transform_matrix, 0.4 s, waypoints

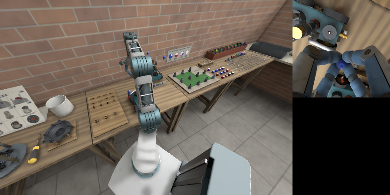R 473 -397 1109, 0 0 -100, 65 -76 0, 11, tips 0 -15 155, 15 0 156, 0 15 156, -15 0 156. Base. Head -54 46. Camera -13 98 1556, 40 -56 -72, -81 -59 0
matrix: 0.757 0.654 0.002 0.473 0.654 -0.757 0.000 -0.397 0.002 0.002 -1.000 1.109; gripper: 0.011; thumb: 0.000 -0.015 0.155; index: 0.015 0.000 0.156; middle: 0.000 0.015 0.156; ring: -0.015 0.000 0.156
base: 0.000 0.000 0.000
head: -0.946 0.810

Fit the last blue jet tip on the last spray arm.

matrix: 0.756 0.655 0.002 0.473 0.655 -0.756 0.000 -0.396 0.002 0.001 -1.000 1.099; gripper: 0.000; thumb: 0.000 0.015 0.134; index: -0.030 0.000 0.116; middle: 0.000 -0.030 0.116; ring: 0.030 0.000 0.115
